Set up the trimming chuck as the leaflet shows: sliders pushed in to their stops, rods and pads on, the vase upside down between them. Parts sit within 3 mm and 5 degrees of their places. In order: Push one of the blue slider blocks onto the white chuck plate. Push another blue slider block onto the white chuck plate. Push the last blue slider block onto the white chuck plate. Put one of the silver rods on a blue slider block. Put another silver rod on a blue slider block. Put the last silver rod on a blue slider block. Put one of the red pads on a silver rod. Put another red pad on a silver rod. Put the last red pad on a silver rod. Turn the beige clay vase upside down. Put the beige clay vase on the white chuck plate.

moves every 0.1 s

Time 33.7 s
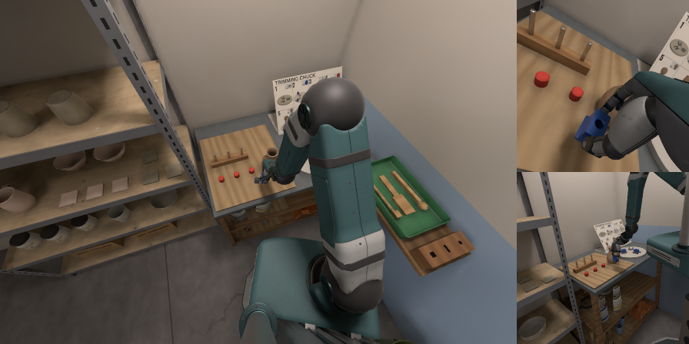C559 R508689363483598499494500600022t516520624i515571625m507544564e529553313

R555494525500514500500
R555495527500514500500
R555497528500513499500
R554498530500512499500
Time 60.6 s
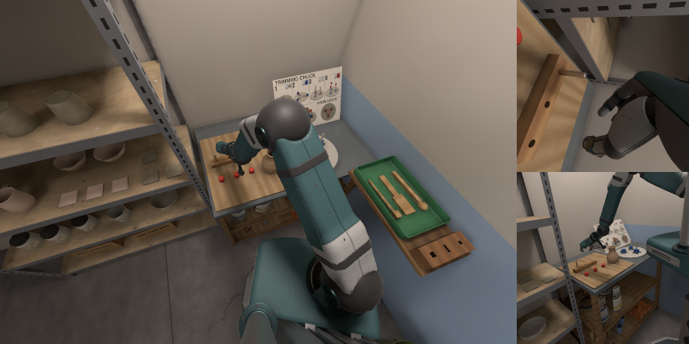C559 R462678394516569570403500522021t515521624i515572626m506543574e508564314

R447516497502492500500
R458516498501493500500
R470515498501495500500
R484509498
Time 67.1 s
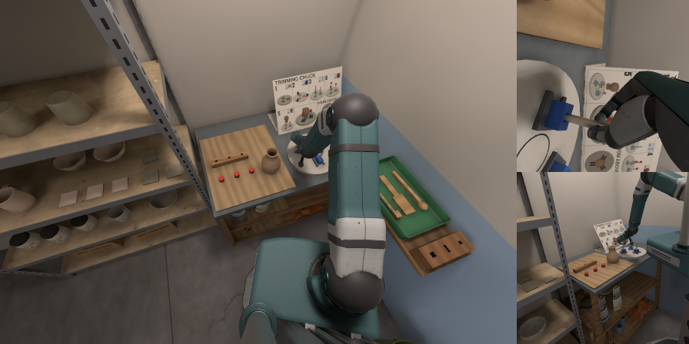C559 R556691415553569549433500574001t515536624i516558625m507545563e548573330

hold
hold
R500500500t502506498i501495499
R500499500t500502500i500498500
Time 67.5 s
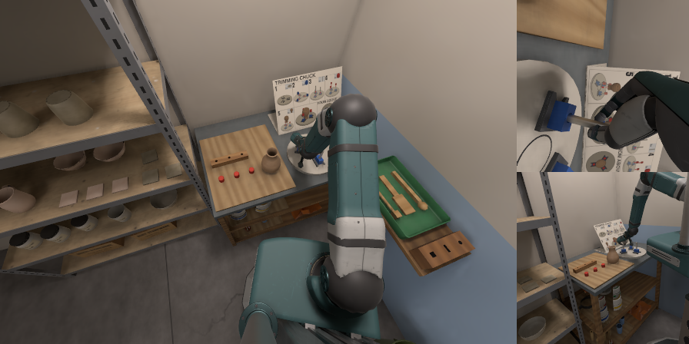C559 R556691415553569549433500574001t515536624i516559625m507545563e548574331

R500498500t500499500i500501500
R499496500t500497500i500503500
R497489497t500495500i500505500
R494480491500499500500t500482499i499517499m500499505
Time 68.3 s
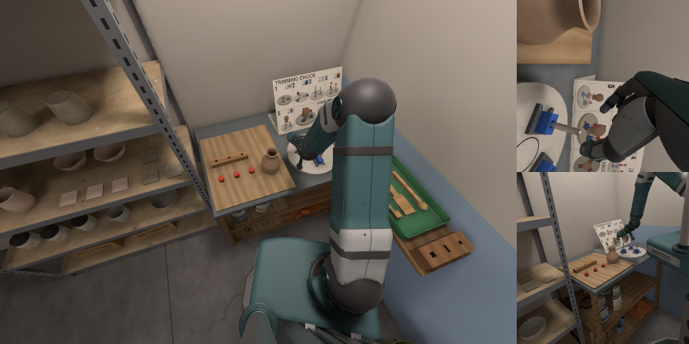C558 R547675402550569552429499570033t515514625i515580625m506543572e545558320

R468479458499493500500
R463484460499492500500
R457490464499490500500
R452496468499489500500
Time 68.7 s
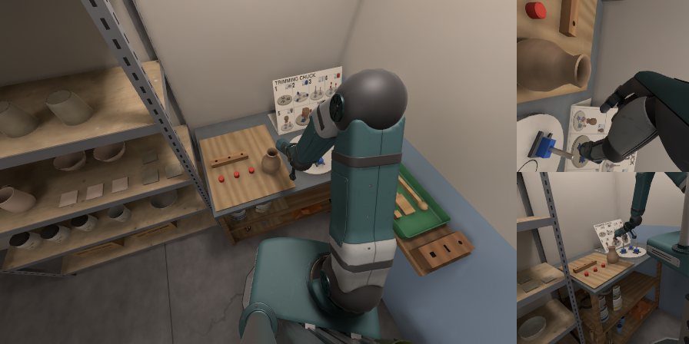C558 R531669386544569557421500561034t515513625i515580625m507543574e539548310

R449504474499488501500
R446510481499488501500
R445518488499488500500
R446524494500488500500
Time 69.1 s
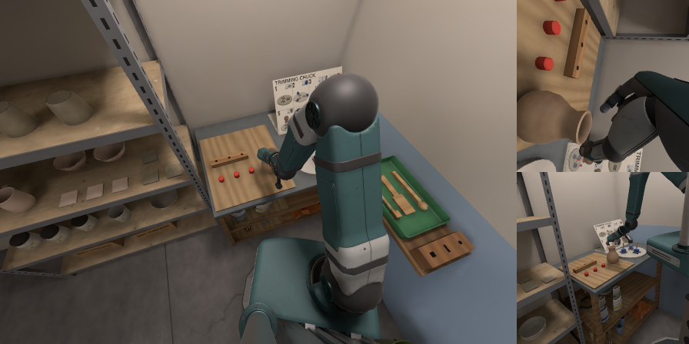C558 R510674379533570563411500547034t515513625i515580625m507543574e529549309

R449531499500490500500
R454537503499491501500
R461543505499493501500
R469546505500495501500
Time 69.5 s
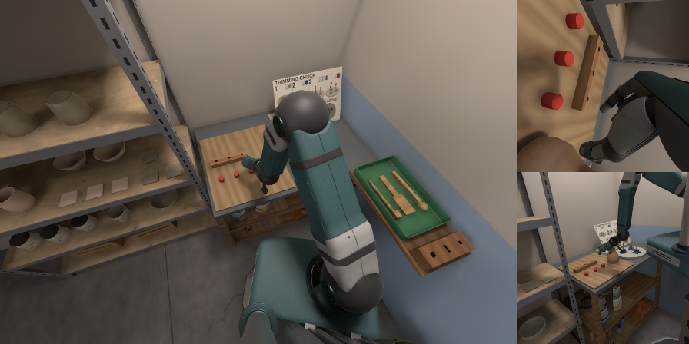C559 R493690381526571566407500537034t515513625i515580625m507543574e518562317

R480542503500497500500
R489534502500498500500
R495519500
R498507499
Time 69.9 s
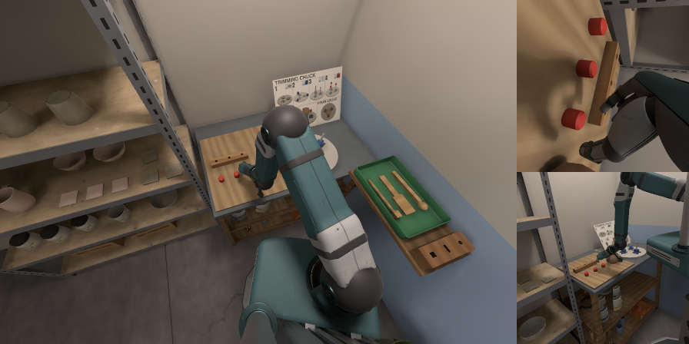C559 R489701382525570567406500534034t515513625i515580625m507543574e513575323

R499501499
hold
R499501500t500504500i500496500
R500508500t501505500
R500515500t500503500
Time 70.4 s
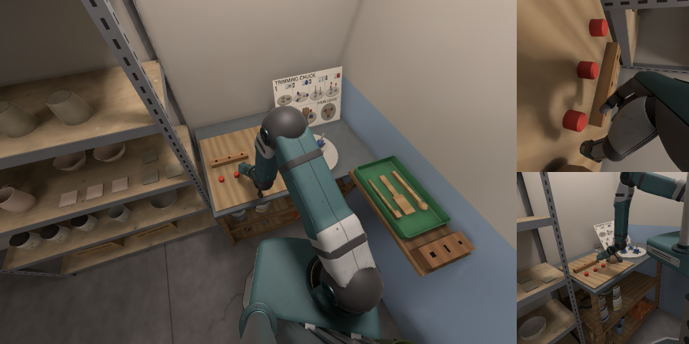C558 R489703382524571567406500534030t515516625i515577625m507543574e512576324

R500518500t500504500i500496500
R500517500t500501500i500499500
R500511499
Rt500499500i500501500
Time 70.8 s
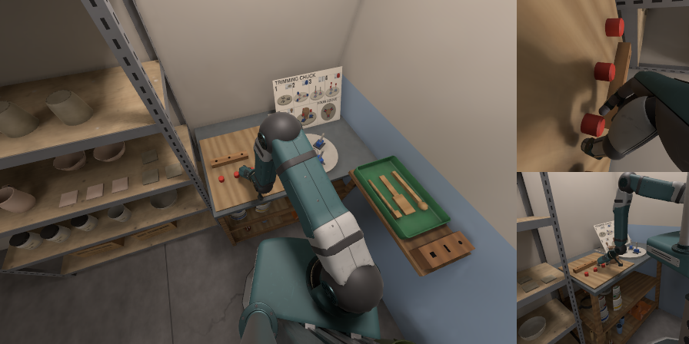C559 R489709382524571567406500534026t515518625i515575625m507543574e511582326

hold
hold
R500500500t500505500i500495500
hold
Rt500505500i500495500
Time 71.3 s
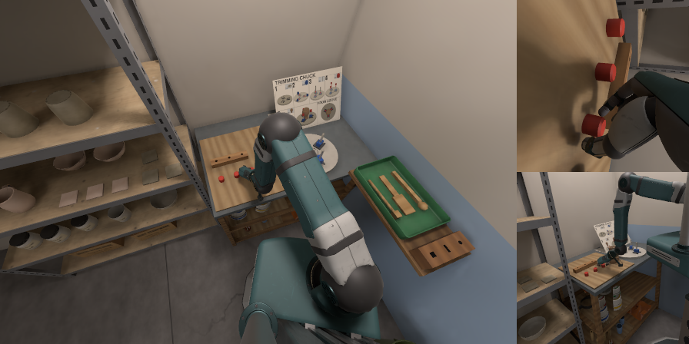C559 R489709382524571567406500534022t515521625i515572625m507543574e511582326

Rt500505500i500495500
Rt500505500i500495500
Rt500505500i500495500
Rt500505500i500495500
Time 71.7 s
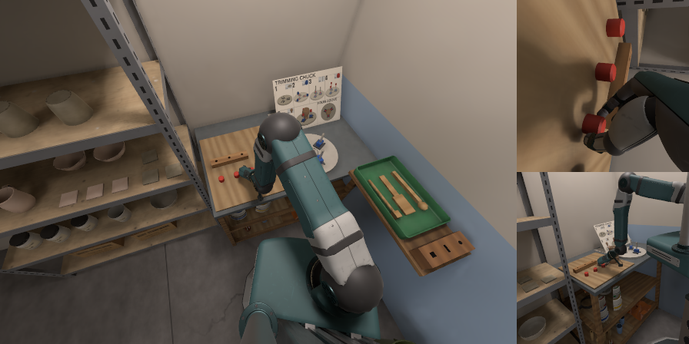C559 R489709382524571567406500534014t515526625i515567626m507543574e511582326

Rt500501500i500497500
Rt500504499i500496499
Rt500508498i501492498m500500497
R500493500t501509498
R500481501t501510498i502491498m500500497
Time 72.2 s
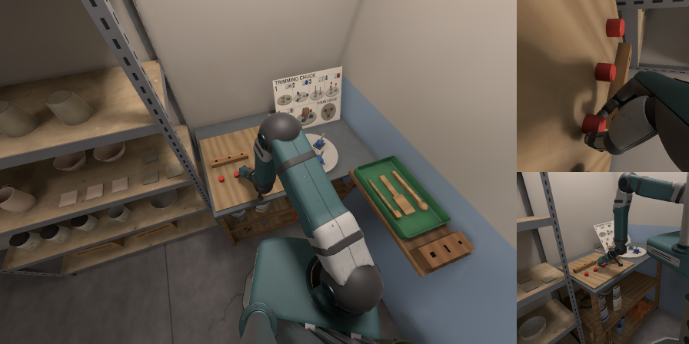C559 R489708382524571567406500534012t515527625i515565625m507544572e511581326

R502466502500501500500t501509498m500500497
R505455505m500500497
R510449509500503500500m500500497
R515448513500504500500
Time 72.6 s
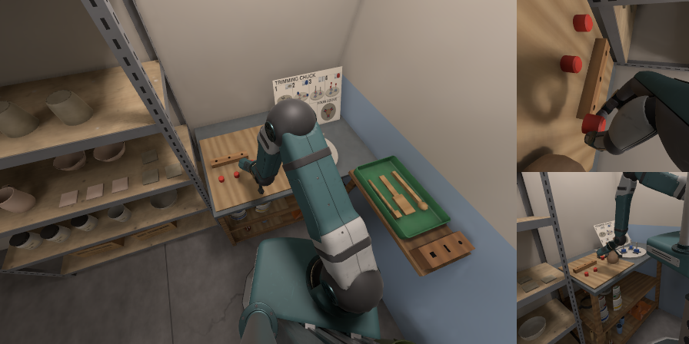C559 R490691384526570566407500536012t515528625i516565626m507544568e515567320

R520450517500505500500m500500497
R525453520500506500500
R531458523500507500500m500500497
R536462525500508500500
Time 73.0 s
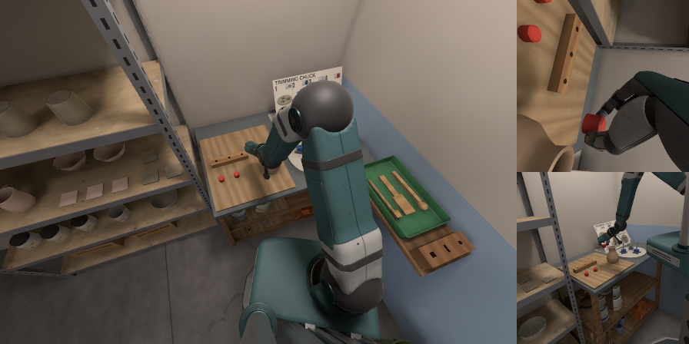C558 R500672391531570564410500544012t515528625i516565626m507544565e525553312

R540468527500509500500
R543474528500510500500m500501498
R546480528500510500500
R549485527500510499500
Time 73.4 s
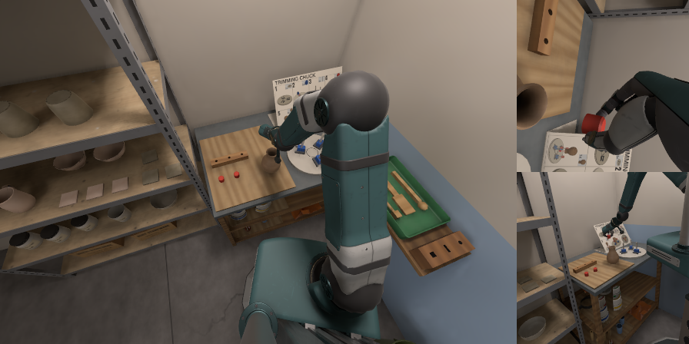C559 R517661402539571559417500555012t515528625i516565626m507545563e534548309

R551490526500510499500
R553495525500510500500
R554500524500510500500
R554505522500510500500
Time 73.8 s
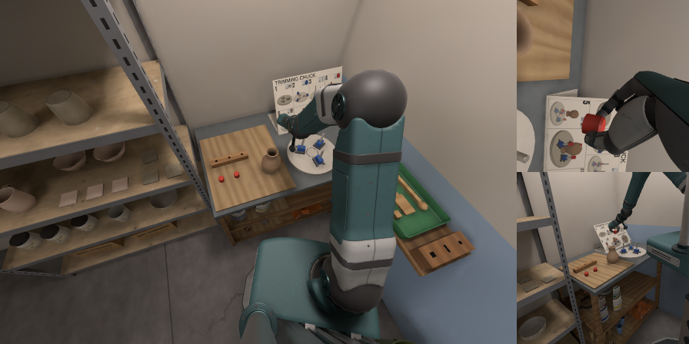C559 R538658413547571552426500567012t515528625i516565626m507545562e541550312

R554510520500510500500
R553514518501509500500
R553517516501509499500
R552521514500508499500
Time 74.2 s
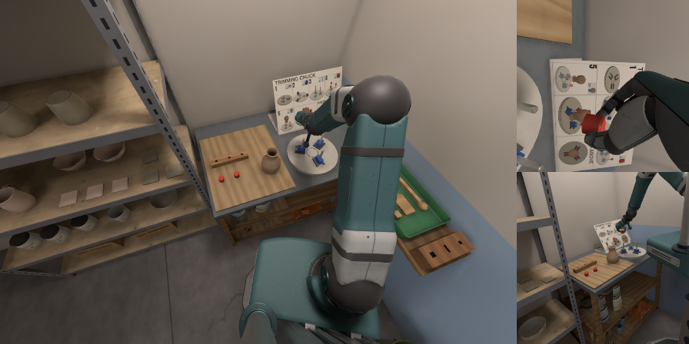C559 R560664420554571546435500576012t515528625i516565626m507545562e549557319

R550525512500508500500
R546528510501508500500
R538528507501506500500
R527525503500504499500
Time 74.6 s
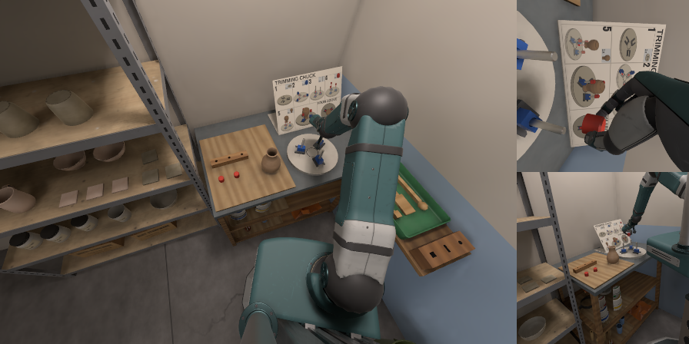C559 R578675424559571540444500583012t515528625i516565626m507545562e557567326

R516518501500502499500
R506509500t502509498i500492498
hold
hold
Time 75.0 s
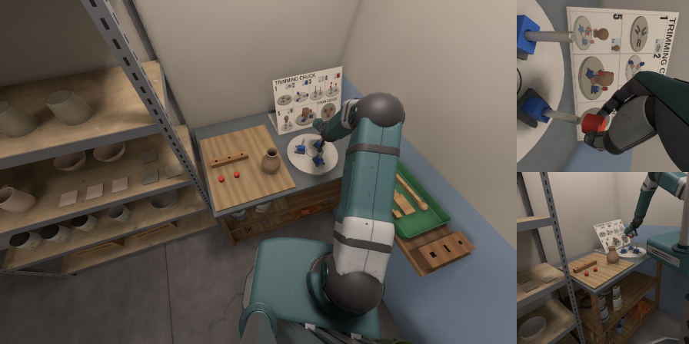C559 R583679425560570539445501584012t516528625i515565626m507545562e559571328

hold
R500503500
R500507500
R500510500
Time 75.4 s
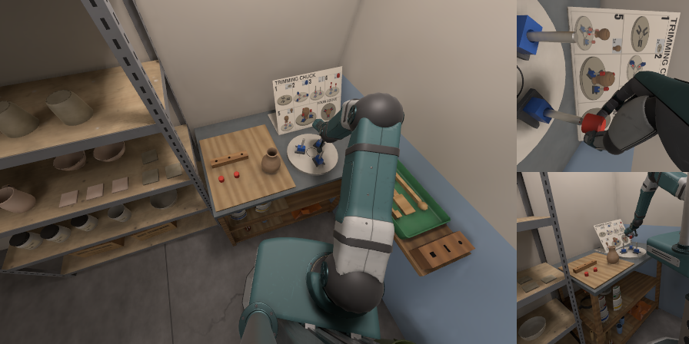C559 R583681425560570539445501584012t516528625i515565626m507545562e560571328

R500511500
R500513500
R500514500
R500509500
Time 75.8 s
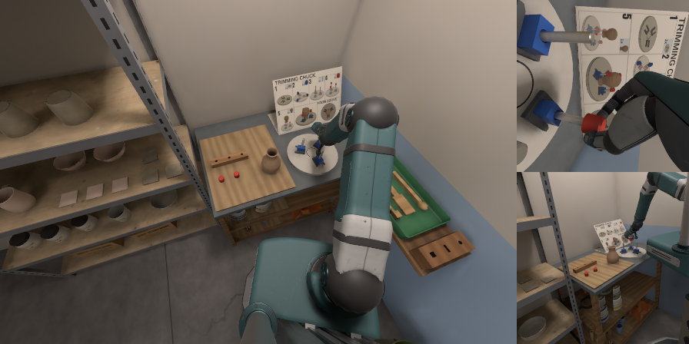C559 R583686425560570539445501584012t516528625i515565626m507545562e560575330

R500504500
hold
hold
Rt500504499i501496499
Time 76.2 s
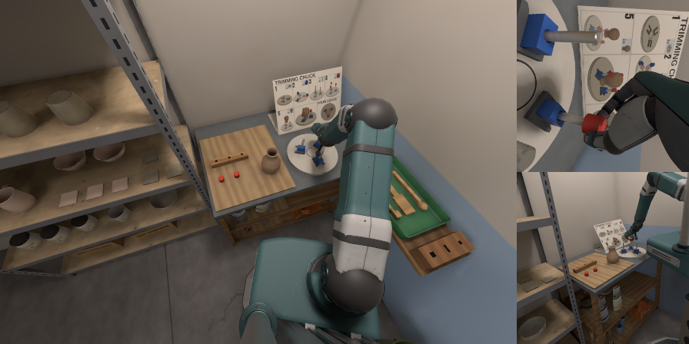C559 R583687425560570539445501584012t516528625i515565626m507545562e560576331

R500499500t501500500i500499500
R500498500t500498500i500502500
R499496499t500496500i500504500
R495490496t500490500i500510500m500499503
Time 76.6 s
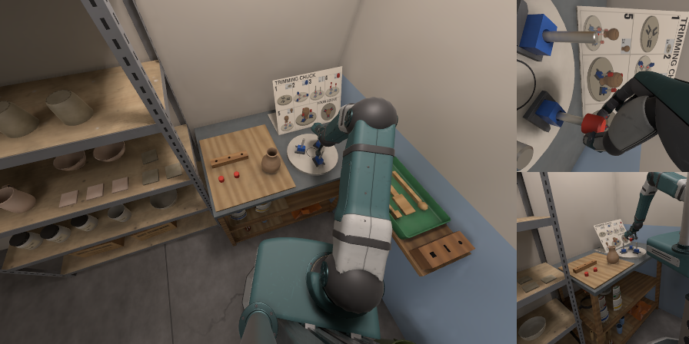C559 R582686425560570539445501584016t516525625i515568626m507545562e560575330

R489484492500499500500t499487500i500514500m500499507
R478480483500497500500t499490500i500510500m500498507
R466479475500495500500m499500506
R459481470500493500500t500499500m499500505
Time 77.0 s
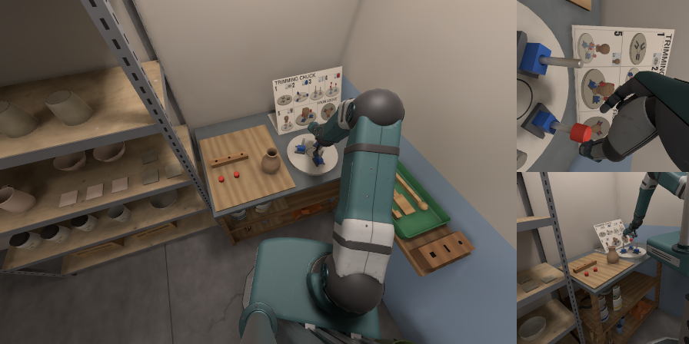C559 R574679418558570541442500581033t515513625i515580626m507543570e556566325

R455484469500493500500
R453488469500492500500m500500503
R452490470500491500500
R451492471499491500500
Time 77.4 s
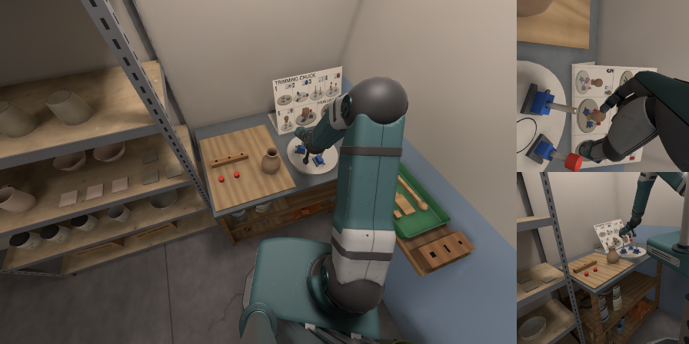C559 R555673406553570548433500574033t515513625i515580626m506543574e548556318

R450494473499490500500
R449496474500490500500
R447498475500489501500
R446499476500489501500
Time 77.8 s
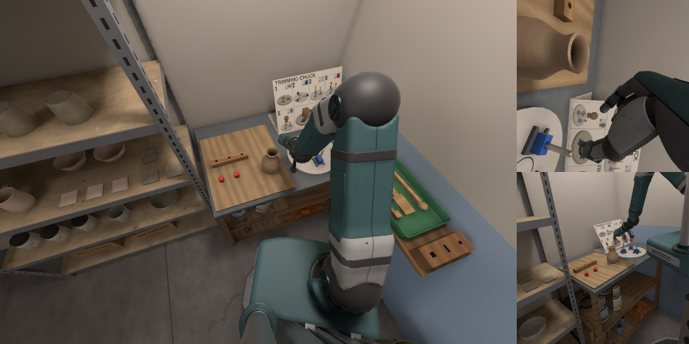C559 R534671395545570555423500563033t515513625i515580626m506543574e539551313

R446502477499488500500
R446504478499488500500
R445506479500488500500
R445509480500488501500
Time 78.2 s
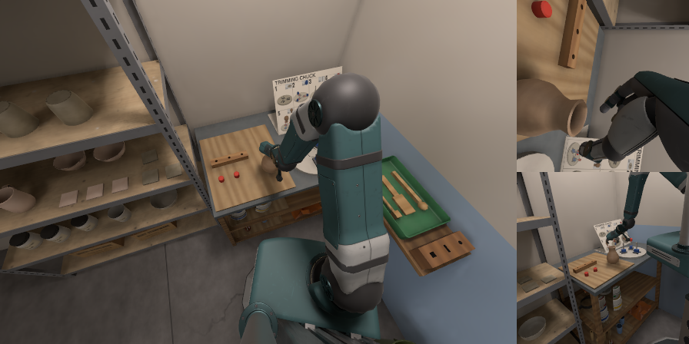C559 R512672386536570562413501550033t515513625i515580626m506543574e530550310

R445512481500488501500
R446516483500488500500
R447519485500488500500
R448525487499489500500
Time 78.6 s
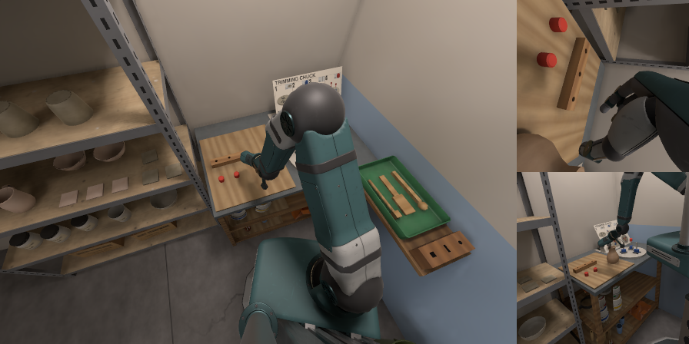C559 R491678380525570567406501534033t515513625i515580626m506543574e519555311

R451530488499490501500
R457536490500492501500
R465540492500493501500
R477539495
